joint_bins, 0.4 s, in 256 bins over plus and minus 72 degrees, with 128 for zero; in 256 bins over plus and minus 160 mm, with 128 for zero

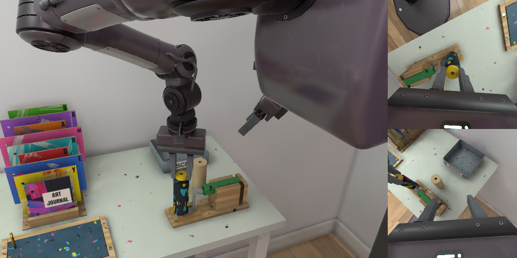R joints 39 62 -76 118 -29 -32 76, 439 -133 1015, 44 35 -83, 61 -79 0, 64. L joints 72 24 -109 91 -63 -17 -60, 409 82 942, 0 0 -100, 58 81 0, 27. Torso joints 945. Base. Camera -221 408 1458, 76 -43 -48, -48 -88 3

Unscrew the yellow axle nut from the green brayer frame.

128 128 128 128 128 128 128 149 116 131 145 126 119 119 205 0 129 128 128 128
